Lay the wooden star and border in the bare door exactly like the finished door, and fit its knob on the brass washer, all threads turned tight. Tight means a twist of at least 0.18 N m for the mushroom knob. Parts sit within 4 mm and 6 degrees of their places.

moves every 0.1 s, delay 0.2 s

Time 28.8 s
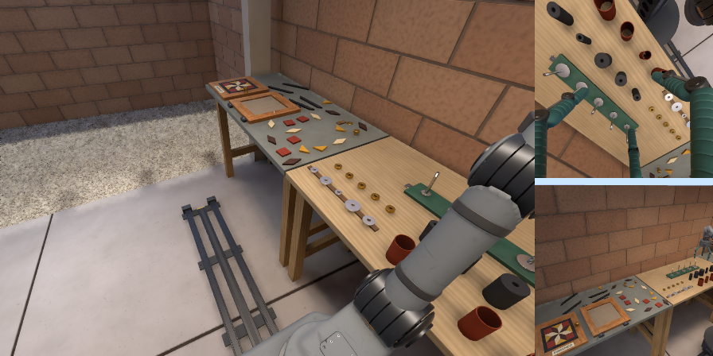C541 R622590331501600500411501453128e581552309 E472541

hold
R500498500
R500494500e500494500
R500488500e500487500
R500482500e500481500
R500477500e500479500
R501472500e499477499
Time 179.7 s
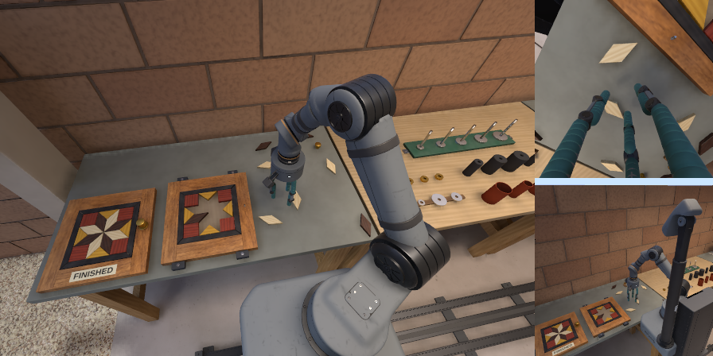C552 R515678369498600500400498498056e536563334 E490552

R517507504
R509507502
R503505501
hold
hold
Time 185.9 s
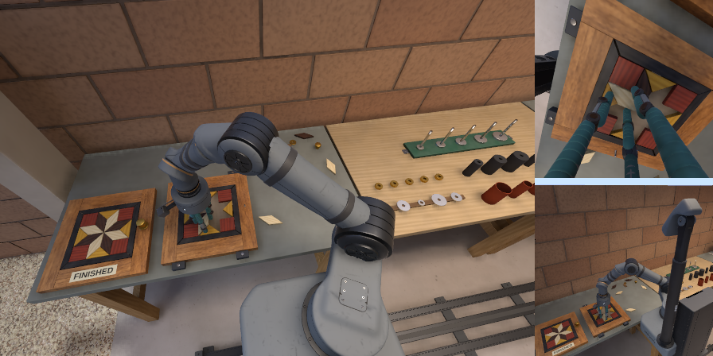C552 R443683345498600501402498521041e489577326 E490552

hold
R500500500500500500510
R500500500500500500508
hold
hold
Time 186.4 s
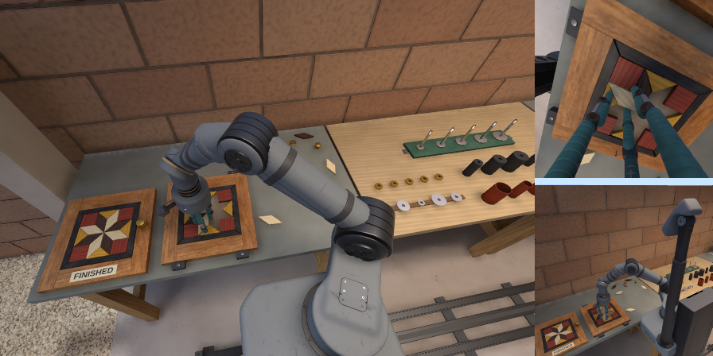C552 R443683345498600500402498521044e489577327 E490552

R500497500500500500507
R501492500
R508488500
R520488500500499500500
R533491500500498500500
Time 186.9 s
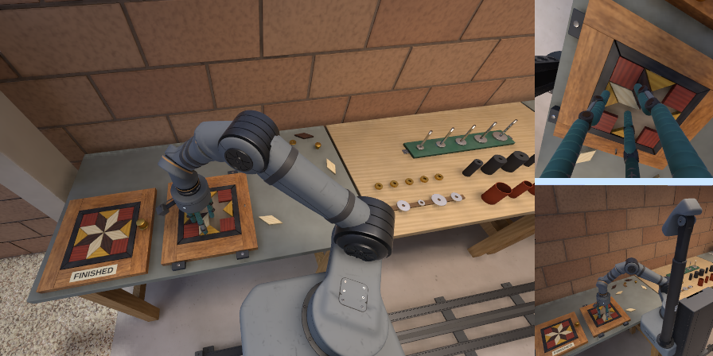C552 R444681345498600500402498521056e489576326 E490552

R543496501500497500500e532488496
R552499501500496499500e537489495
R558500500500496499500
R561500500500496500500
R562499501499496500500
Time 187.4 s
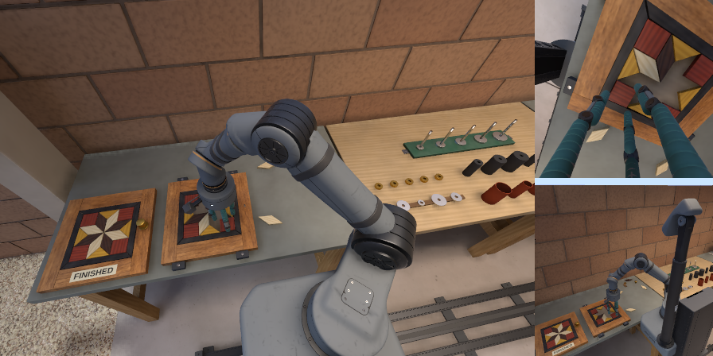C552 R465678345498600501401498515056e504569324 E490552

R562499501499496499500
R561500501499496499500
R561500500500496499500
R562500500500497499500
R562499500500497499500
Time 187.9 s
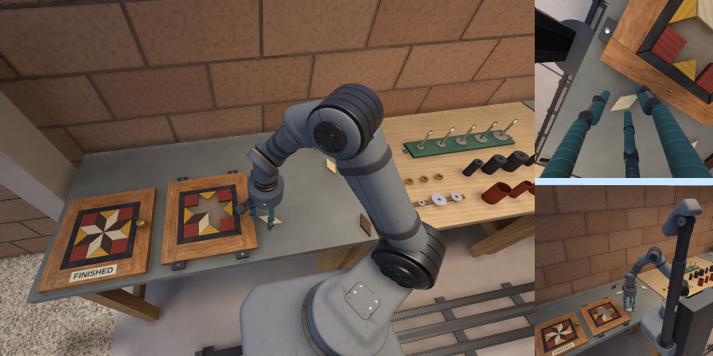C552 R499678345497600501400497508056e526560321 E490552

R562500501499496499500
R561500501499496499500
R561500501500496499500
R562500501500496499500
R562500501500496499500e537500494
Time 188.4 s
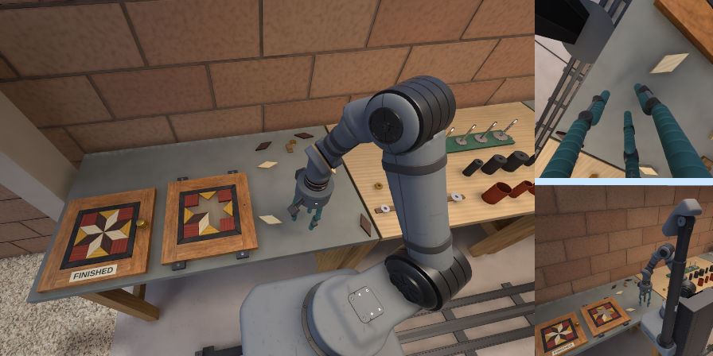C552 R532678346498600500400498501056e547555319 E490552

R561500501500496499500e537501491
R561500501500496499500
R558500500500496499500
R552501501500496499500
R542502502
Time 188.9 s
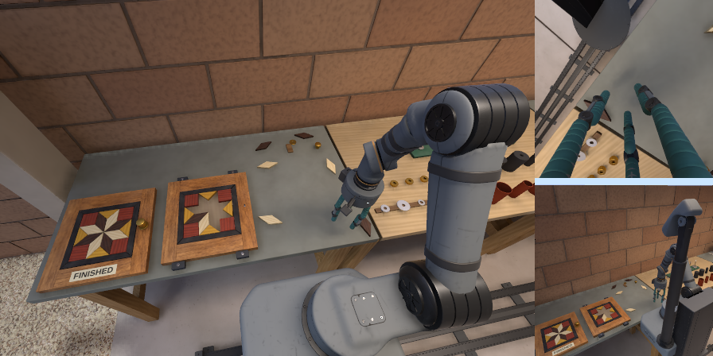C552 R566678346498600500400498493056e567555315 E490552

R532504501500498498500
R521506500
R512507501500499499500
R505505501
hold
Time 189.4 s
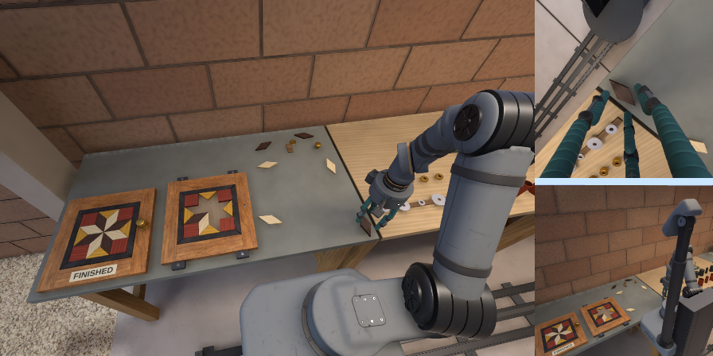C552 R584680346499600500401499489056e579557315 E490552

hold
R499500500
hold
hold
hold
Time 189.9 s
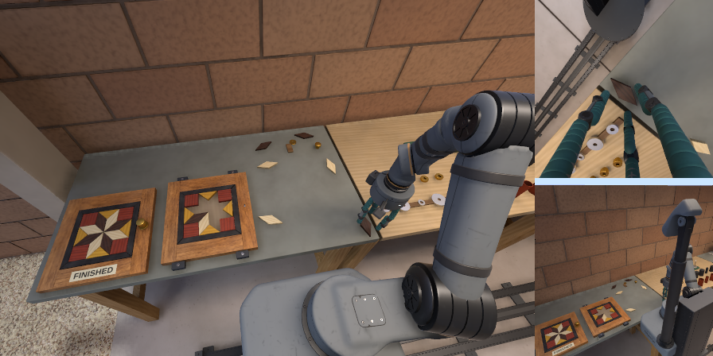C552 R584681346499600500401499489056e580558316 E490552

R500508500
R500515499
R500515499
R500510500
R500507500
R500504500
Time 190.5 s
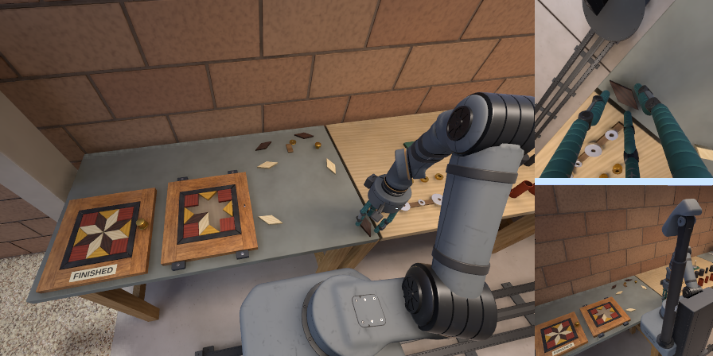C552 R584686345499600500401499489056e580560319 E490552

hold
hold
R500500500500500500481
hold
hold
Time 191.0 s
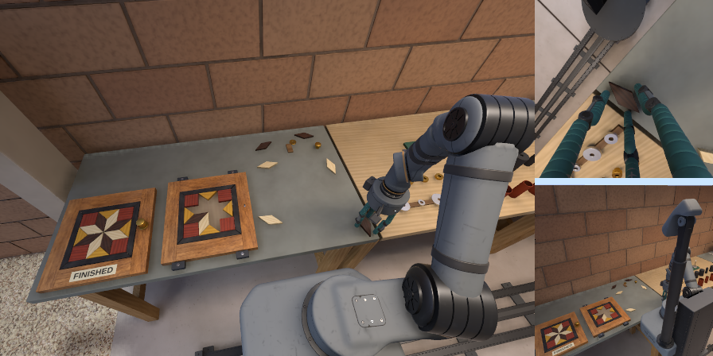C552 R584688346499600500401499489056e580562320 E490552

hold
hold
R500500500500500500493
hold
hold
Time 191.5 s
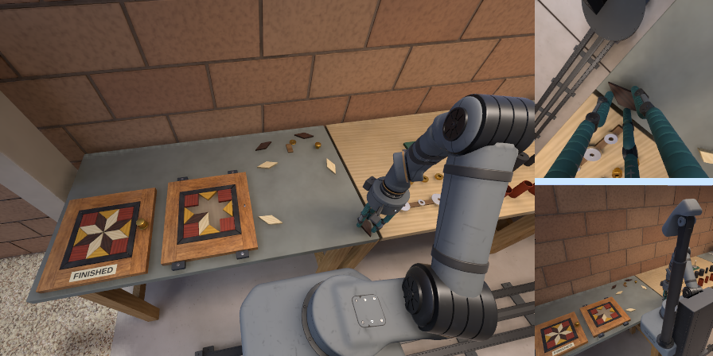C552 R584688346499600500401499489041e580562320 E490552

R500494500
R498487500
R492480500
R483476501501498500500
R467480501501496500500
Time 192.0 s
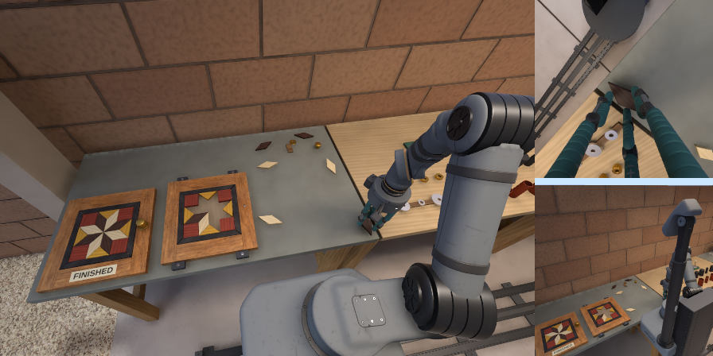C552 R584684346499600500401499489041e580560318 E490552

R453486500500495501500
R442493501500494501500e469495498
R436498501501494501500
R434500500501494501500
R434501500501493502500
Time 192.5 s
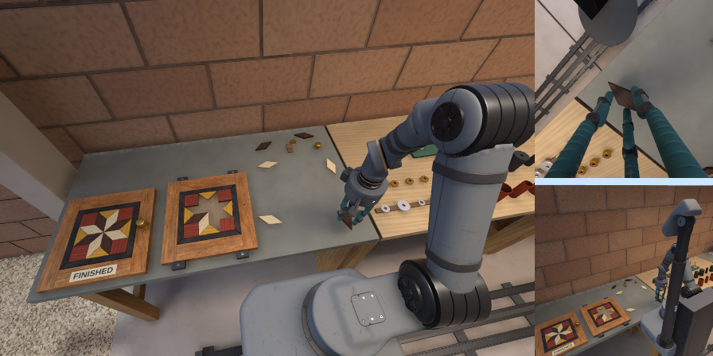C552 R565676346499600502402500482041e568553313 E490552

R434501501501493502500
R434501501501494502500
R433500501501494501500
R434500501501493501500e463508504
R433501501501493501500
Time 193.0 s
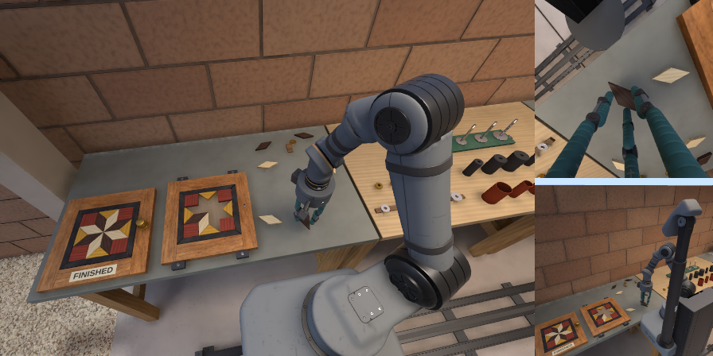C552 R526676346498600504405499469041e547553317 E490552

R434501501502493502500
R434501501502493502500
R434500501501493502500
R434500501501494501500
R436500501502494501500
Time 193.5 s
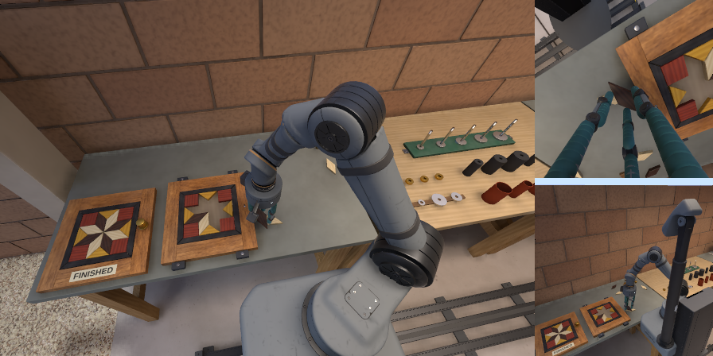C552 R490676347496600506410499457041e526559320 E490552

R442501501502494501500
R450501501502495501500
R461503501502496502500e476515501
R471505500501497501500
R483506500501498501500
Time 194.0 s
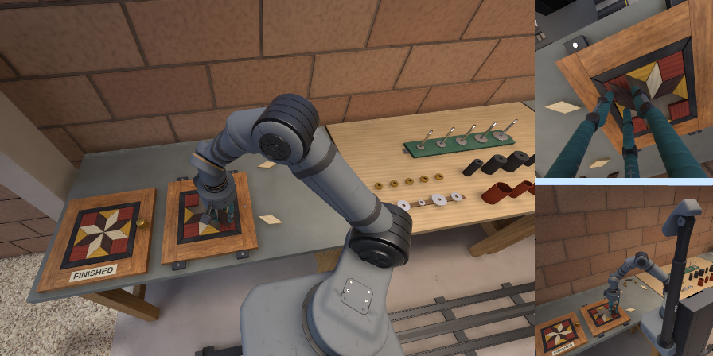C552 R459677347495600507414499448041e505566323 E490552

R492507501
R497504500500499501500
hold
R500500500
hold
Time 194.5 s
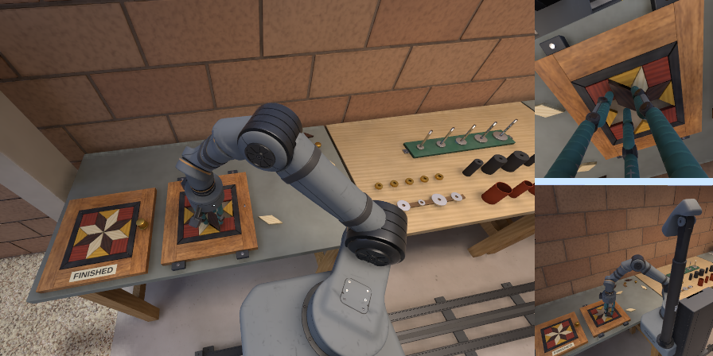C552 R452679348494599508416499446041e499570323 E490552

hold
hold
R501502500500501500500
R500504499500503500500
R500505499
R500505500
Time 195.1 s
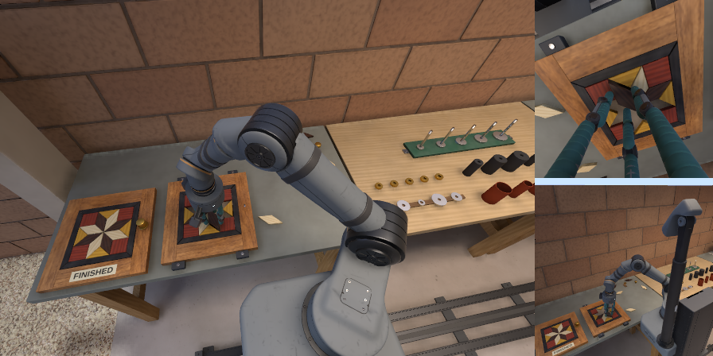C552 R452680348494599508415499447041e499570324 E490552

R500504500
R500503499499500499500
R500503500497500498500
R500503501495500497500
R500503501495500497500
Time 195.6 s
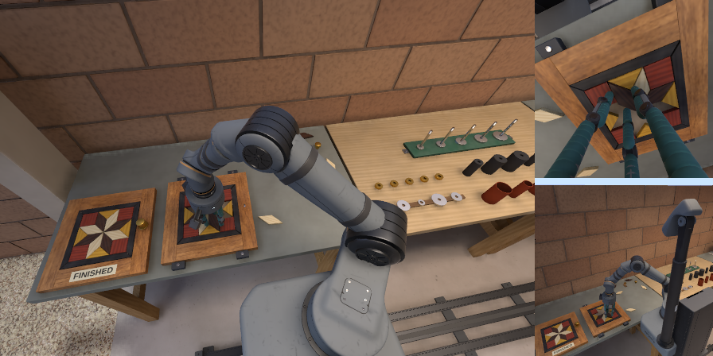C552 R452682347495600507415499448041e497572324 E490552

R500502500496500498500
R501502499
R500501499
R500501499500500500500
hold
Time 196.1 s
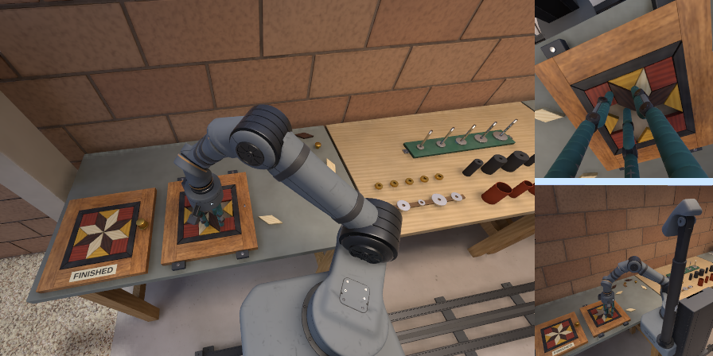C552 R452683347499600500415499448041e495574328 E490552

R500501500499500500510
R500501500500500500508
hold
R501501500500500500500
R500500500500500500507
R501495501
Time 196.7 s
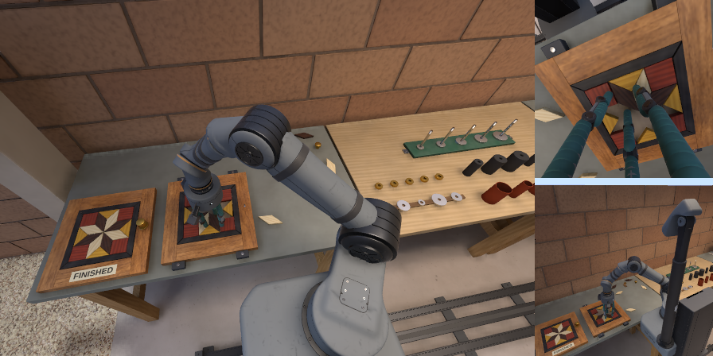C552 R452683347499600500415499447049e494574328 E490552

R503489501500501500500
R513487501500502500500
R526489502500504500500
R539494502500507500500
R548497503500509500500
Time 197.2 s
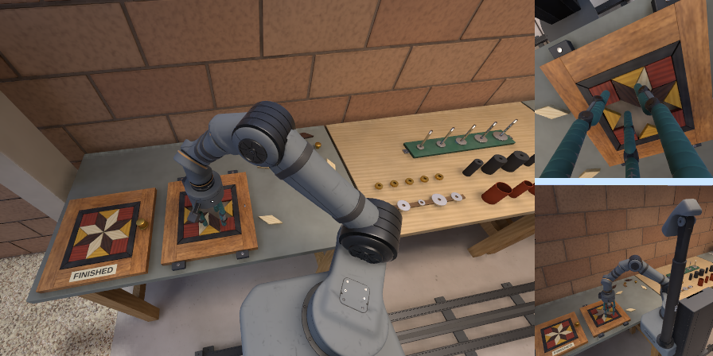C552 R454680348499600500414499449056e497571327 E490552

R555499503500509500500
R559499504499510500500
R556500503499510500500
R548500503500509499500
R537503502500507499500
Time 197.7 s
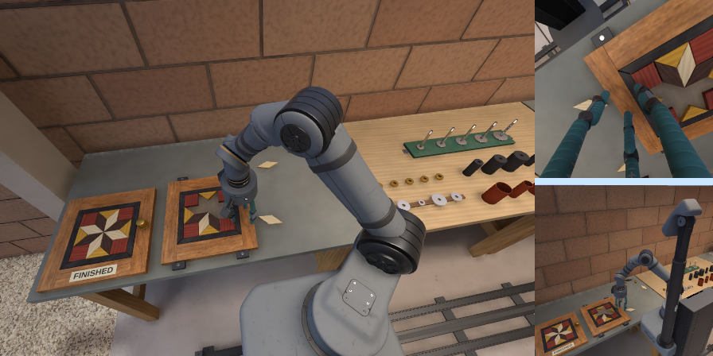C552 R481678349498600500407499463056e516563326 E490552

R527506502499505499500e516500500
R516507501e509503500
R508506501500502499500
R503504500
hold
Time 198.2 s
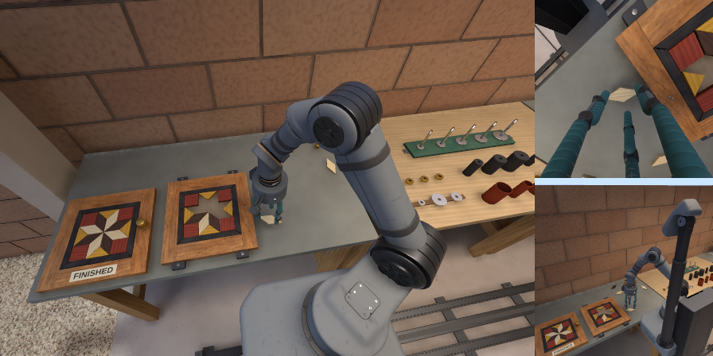C552 R499680350498600500404499474056e527561325 E490552

hold
hold
hold
R499508500
R500515500
R500515500
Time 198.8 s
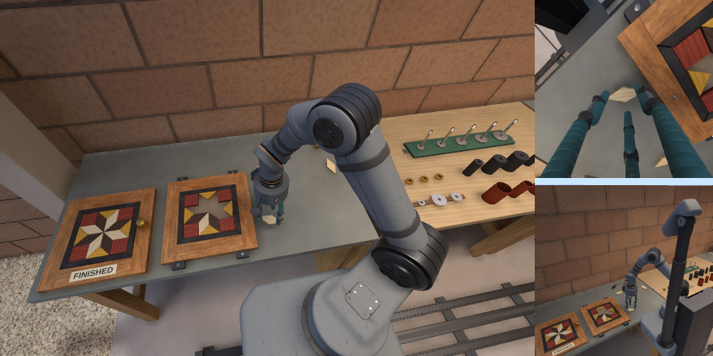C552 R500681350499600500403499475056e527562325 E490552

R500510500
R500506500
R500504500
hold
hold
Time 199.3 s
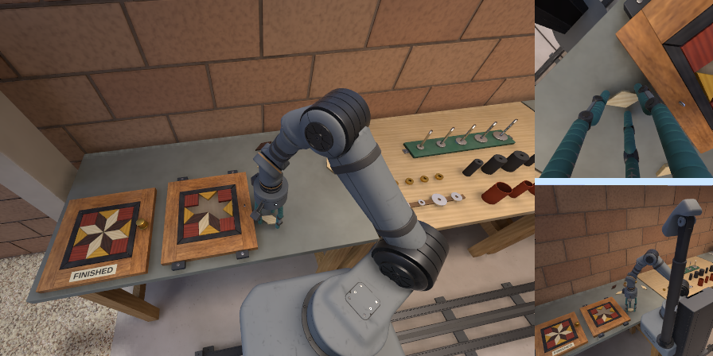C552 R500687350499600500403499475056e525566327 E490552

R500500500500500500481
hold
hold
hold
hold
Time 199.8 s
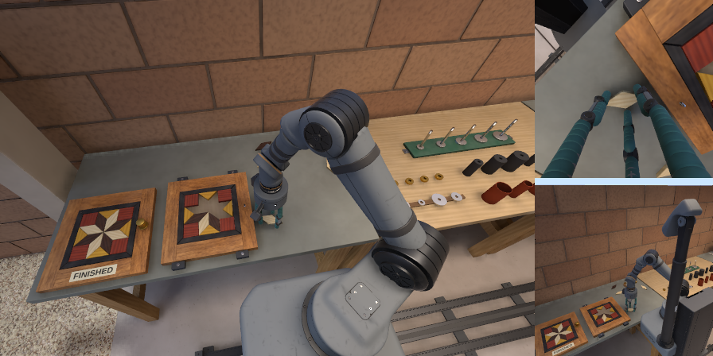C552 R500688350499600500403499475048e524566327 E490552

R500500500500500500493
hold
hold
R500494500
R499487500
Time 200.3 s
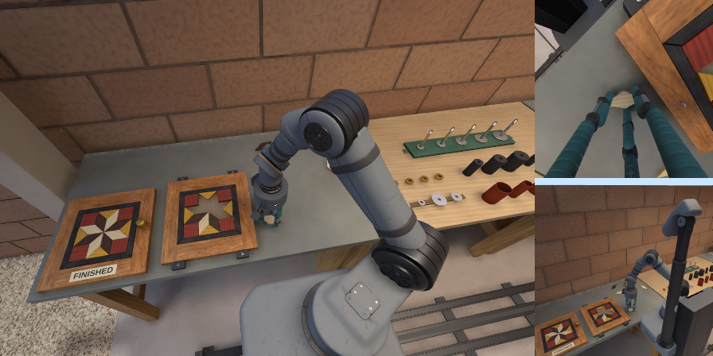C552 R500688350499600500403499475041e524566327 E490552

R494481500500500501500
R485478501500499501500
R470480503500498502500
R456486504500498502500
R446493505501498503500
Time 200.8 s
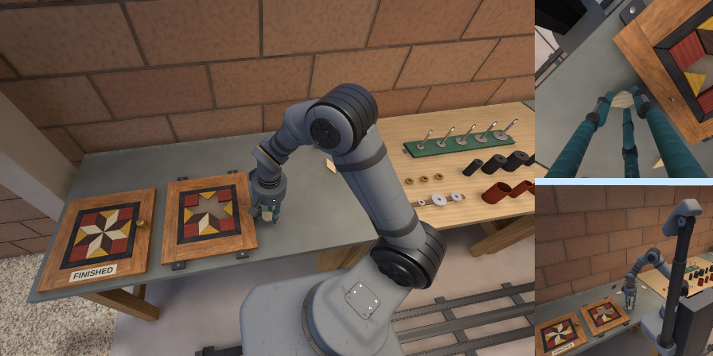C552 R497680350498600501403498474041e526562325 E490552

R442498505501498504500
R446500504501499504500
R452501504501499504500
R463503503502499503500
R473505502501499503500e485512501
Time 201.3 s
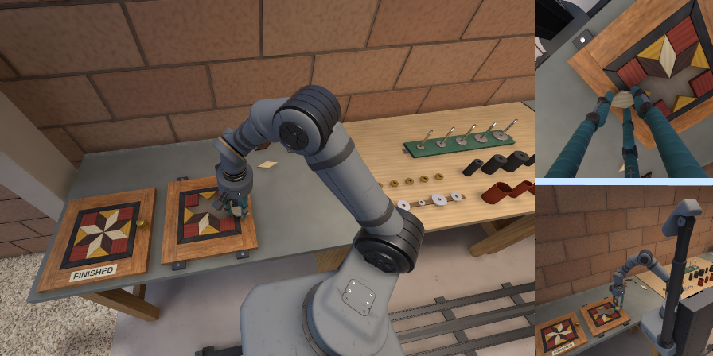C552 R470676353493600501404494471041e512565328 E490552

R484507502501499502500
R493507501
hold
hold
R500500500
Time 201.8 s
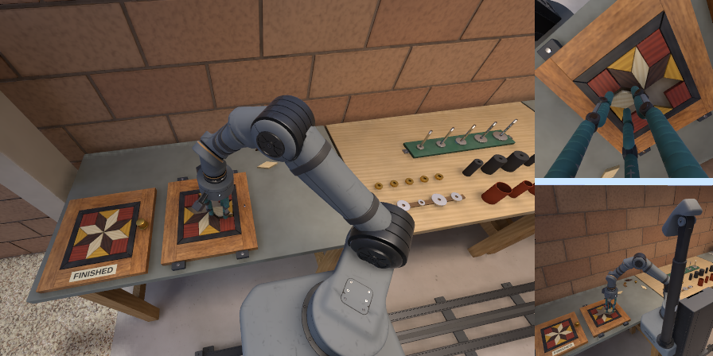C552 R456679354490599502405491469041e504570329 E490552

hold
hold
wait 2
R500502500
R499504500500501500500
R499506500
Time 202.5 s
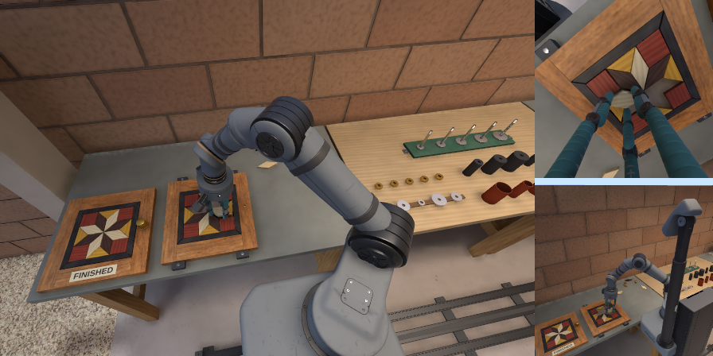C552 R456679354490599502405491469041e504571329 E490552

R500506500
R501504500
R501502500499500499500
R500502500499500497500
R499503500499500494500
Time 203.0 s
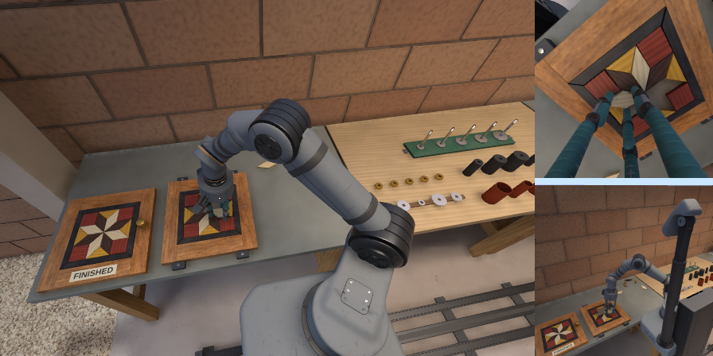C552 R456682354490599502405491470041e503572329 E490552

R499504500499500494500
R500503500499500495500
R501502500
hold
hold
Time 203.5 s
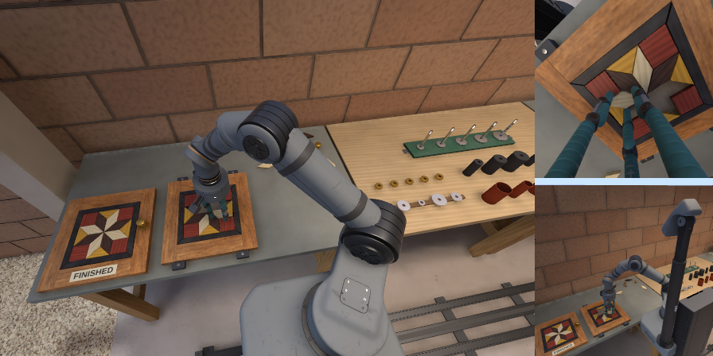C552 R456683354499600500405499470041e498574331 E490552

R501501500500500500510
R501501500500500500507
hold
hold
R501498500500500500508
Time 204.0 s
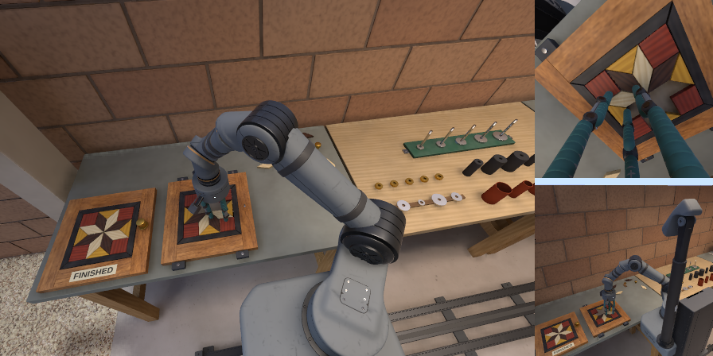C552 R456683354498600500405499470048e497574331 E490552

R501492500
R504488506500499500500
R510487515500497500500
R517489527500494500500
R524494537500492500500
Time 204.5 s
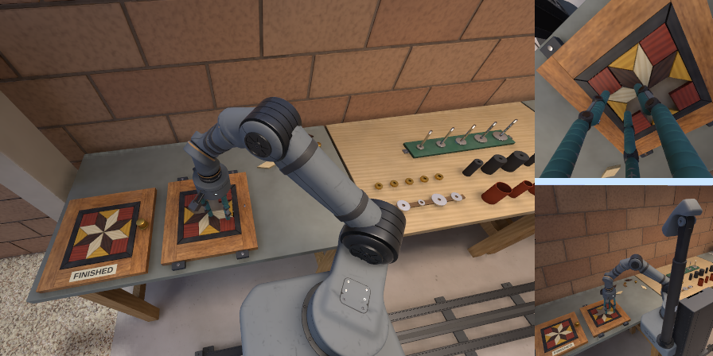C552 R458680356499600500405499469056e499572331 E490552

R529499543500490500500
R532501548500489500500
R534500550500488500500
R535500550500488499500
R534500551500488499500
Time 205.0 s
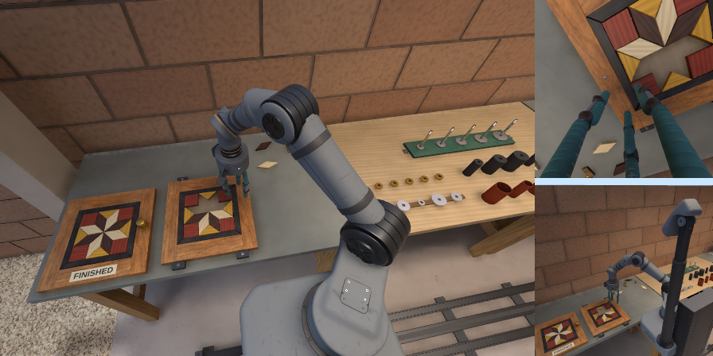C552 R472678377499600500412499453056e507572341 E490552

R533501551501488500500
R532501548501489500500
R529500542501490500500
R524502535501492500500
R518505527501494500500
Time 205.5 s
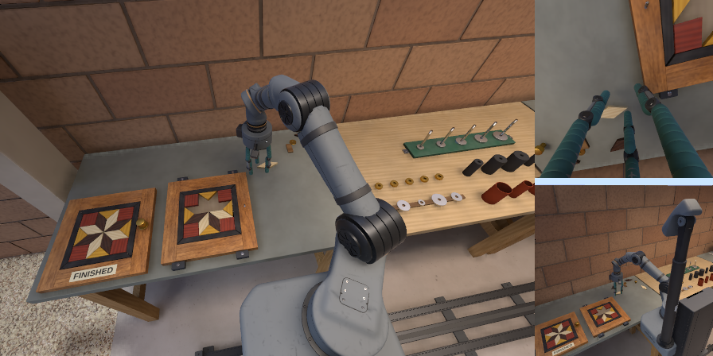C552 R491678404499600499424499436056e516578357 E490552

R511506518501496500500
R506506510501497499500
R502505504e501508501
R501503501
R501501500
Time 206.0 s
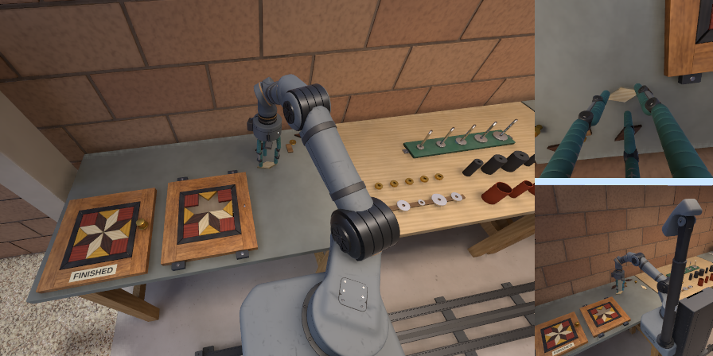C552 R498680414500600500430500429056e519585364 E490552

hold
hold
hold
hold
R500508500
R500515500500499500500
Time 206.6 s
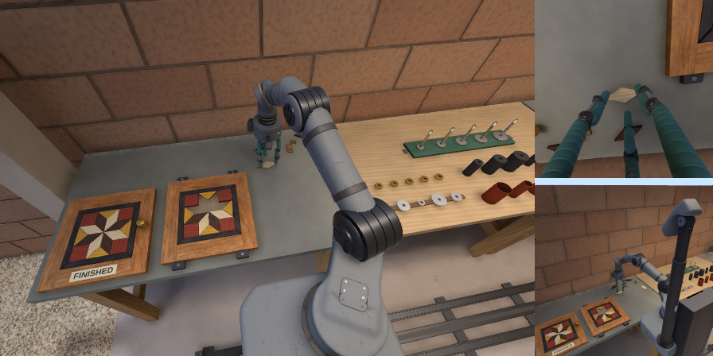C552 R498680414500600500430500429056e520586364 E490552

R500515500
R501510501
R500506500
R500504500
hold
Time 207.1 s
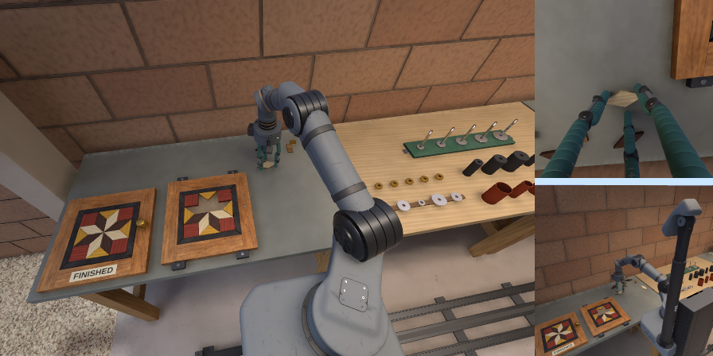C552 R498686415500600500431500428056e519589365 E490552

hold
R500500500500500500481
hold
hold
hold
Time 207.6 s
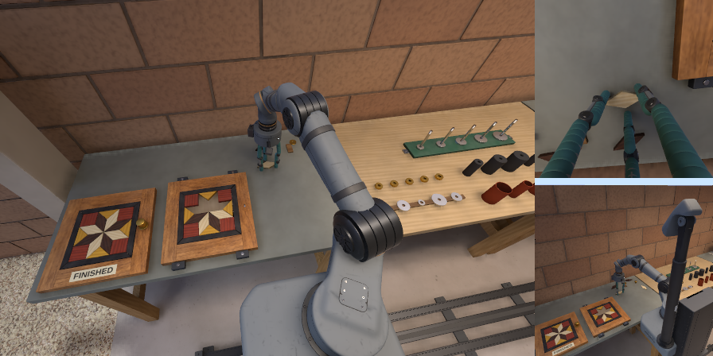C552 R498687415500600500431500428055e519590366 E490552

hold
hold
R500500500500500501493
R500500500500500501504
R500500500500500500500
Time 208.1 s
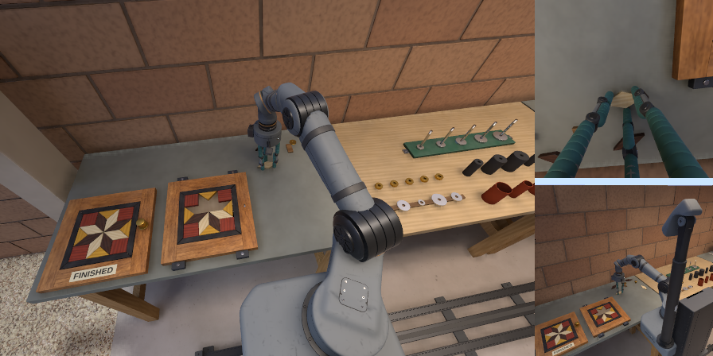C552 R498687415500600500431500428041e519590366 E490552

hold
hold
hold
hold
R500494500
R499487499
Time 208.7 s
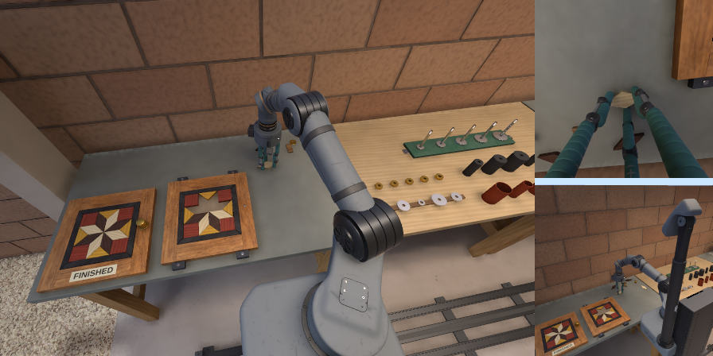C552 R498687415500600500431500428041e520590366 E490552

R495481495500502500500
R488478489500503499500
R476480480499505498500
R466486471499507498500
R458494464500509498500
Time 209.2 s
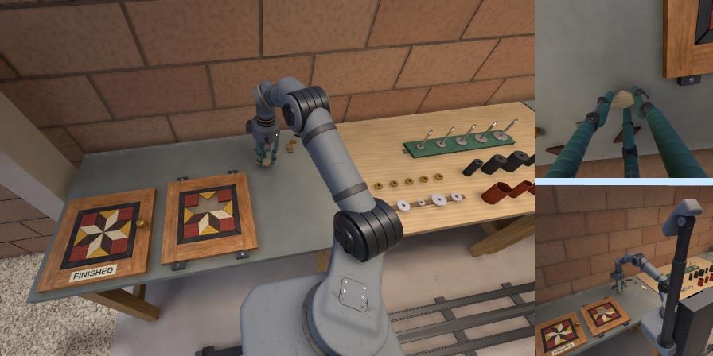C552 R496680412500600501429500430041e519584363 E490552

R454498460500510498500
R453500459499510498500
R453500459499510498500
R453500459499510499500e470502481
R453500458500510499500
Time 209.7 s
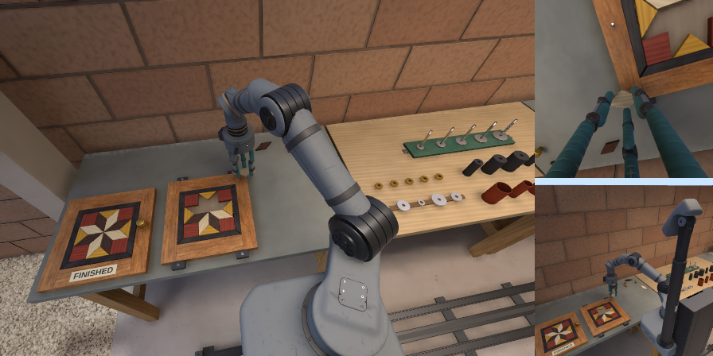C552 R473676394503600500418503442041e504578353 E490552

R454500460500510498500
R453500460500509498500
R457501464500508499500
R464501468500508499500
R473502476500506499500
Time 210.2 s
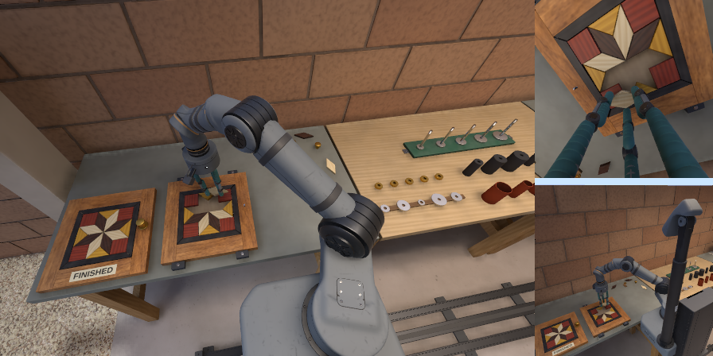C552 R448676372506600499409505458041e487579342 E490552

R479505483500505500500
R487507490500503500500
R494507495500502500500
hold
R500501500
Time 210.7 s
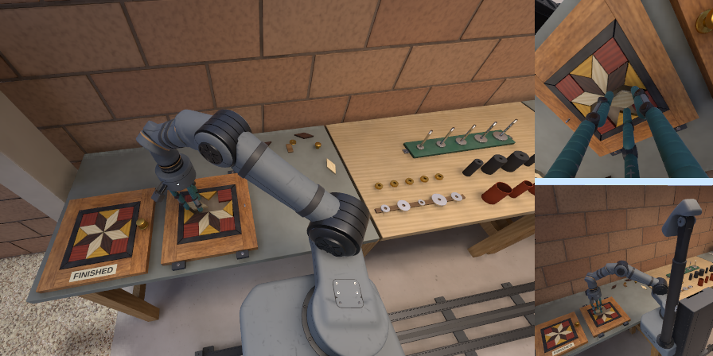C552 R434678360508600498405507468041e476583336 E490552

hold
hold
hold
R500502500
R499504500
R499506500
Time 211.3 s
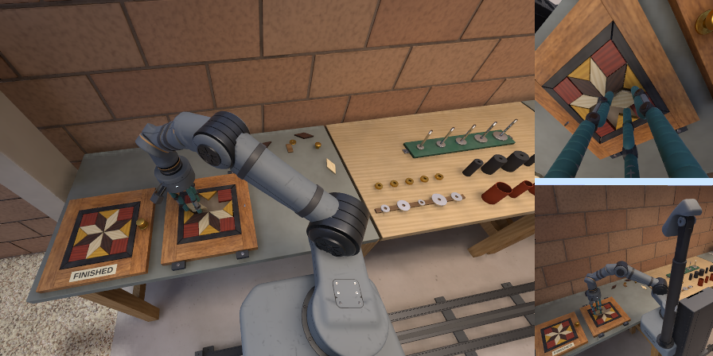C552 R433679359508600498405507469041e475583336 E490552

R500506500
R500504500
R500502500500500502500
R500502500501500504500
R501503500502501506500
